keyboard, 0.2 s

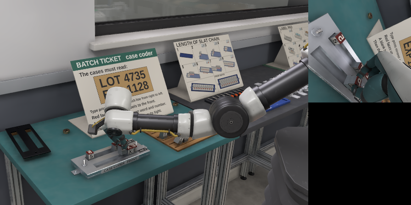R -81 576 1012, 41 90 18, -65 15 75, 6, tips 16 32 123, 16 60 125, 7 45 63, -11 42 56, -22 41 51. Base. Camera 637, 2 38 92, 100 -5 0

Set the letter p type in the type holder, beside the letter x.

> d1 f5 w1 e1 x6
